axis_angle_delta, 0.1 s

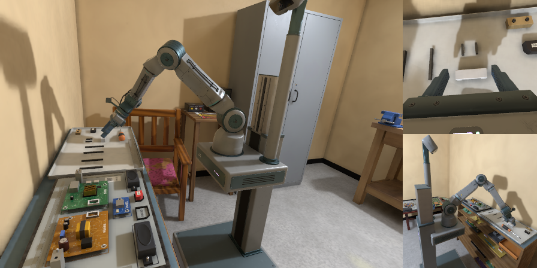R 613 -298 47, 65 0 -76, 1 -100 0, 81. Base. Camera 575 871 417, -38 -88 -30, -93 37 9

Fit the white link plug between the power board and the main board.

position: 0.5 -0.1 -1.8; rotation: -0.21 -0.05 -0.98 0.3
base: 0.0 0.0 0.0
